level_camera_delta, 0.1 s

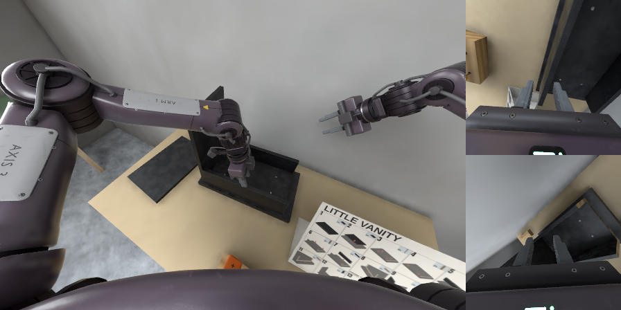R 336 366 445, -37 79 49, 27 60 -75, 36. L 46 503 303, 22 97 -8, 28 2 96, 36. Base. Head 0 50. Camera 1502, 0 77 64, 100 0 0

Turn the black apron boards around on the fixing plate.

R476533511512461485500 L537529495499507494500
